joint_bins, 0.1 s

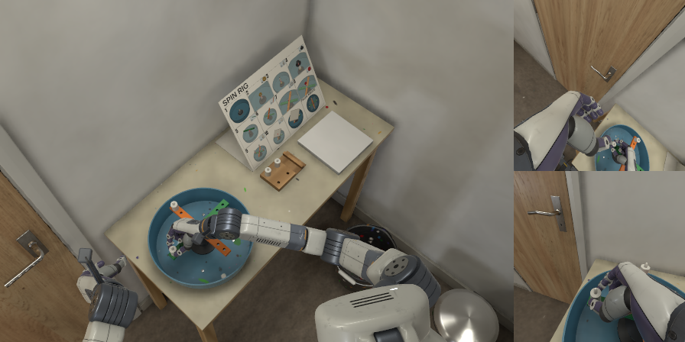R joints 34 16 -38 87 32 -53 48, 639 -2 127, 5 58 -81, 100 0 6, 6, tips 20 32 124, 16 61 125, 7 45 62, -10 43 56, -22 42 51. L joints 115 55 -96 113 -103 71 -42, 588 174 443, 38 -67 -64, -56 -72 42, 40, tips 15 -19 124, 21 -74 125, 4 -75 125, -12 -75 122, -28 -77 109. Torso joints 767. Camera 88 241 1470, 35 -39 -85, -74 -67 0

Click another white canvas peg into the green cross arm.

130 128 129 129 131 124 129 0 128 128 128 128 128 128 128 128 128 128 128 128 128 128 128 128 128 128 129 128 128 128 107 128 128 128 128 128 128 128 128 128 128 128 128 128 128 128 128
